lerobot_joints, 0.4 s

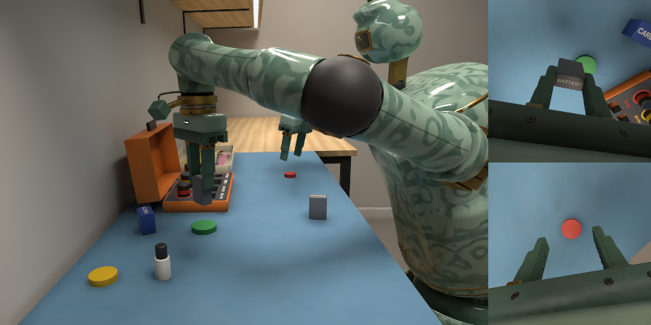R joints 149 45 -99 138 -108 110 -89, 438 -179 850, 17 -12 -98, -59 -81 0, 60. L joints 143 42 -100 90 -113 123 -132, 611 240 898, 1 2 -100, 68 -73 -1, 35. Torso joints 70. Base. Camera 467 864 1087, 10 -96 -24, -99 -10 -3
{"right_j1.pos": 149.3, "right_j2.pos": 44.9, "right_j3.pos": -98.7, "right_j4.pos": 138.3, "right_j5.pos": -107.8, "right_j6.pos": 109.8, "right_j7.pos": -88.9, "right_grip.pos": 54, "left_j1.pos": 142.8, "left_j2.pos": 41.5, "left_j3.pos": -100.3, "left_j4.pos": 89.6, "left_j5.pos": -113.2, "left_j6.pos": 122.8, "left_j7.pos": -131.9, "left_grip.pos": 32, "t1.pos": 69.9, "forward.pos": 0.0, "left.pos": 0.0, "turn_left.pos": 0.0}

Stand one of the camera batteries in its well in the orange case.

{"right_j1.pos": 149.3, "right_j2.pos": 45.0, "right_j3.pos": -98.7, "right_j4.pos": 138.3, "right_j5.pos": -107.7, "right_j6.pos": 109.8, "right_j7.pos": -88.9, "right_grip.pos": 54, "left_j1.pos": 141.4, "left_j2.pos": 33.2, "left_j3.pos": -98.8, "left_j4.pos": 86.9, "left_j5.pos": -110.7, "left_j6.pos": 119.9, "left_j7.pos": -140.4, "left_grip.pos": 18, "t1.pos": 69.9, "forward.pos": 0.0, "left.pos": 0.2, "turn_left.pos": 0.0}
